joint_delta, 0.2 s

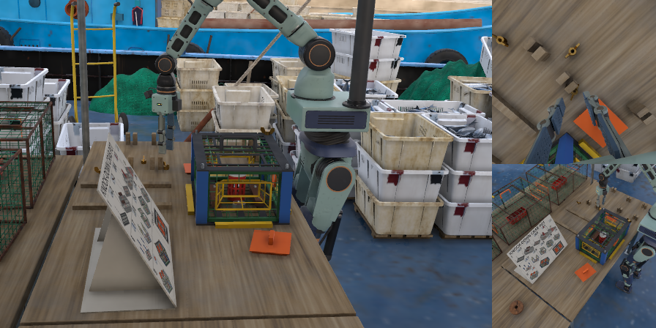R joints 1 45 -3 103 5 32 20, 521 -31 86, 0 0 -100, -46 -89 0, 42. Torso joints 443. Base. Camera 508 2008 681, -12 -94 -31, -99 11 4

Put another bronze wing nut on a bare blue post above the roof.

R503526502494502480498500 B500500500
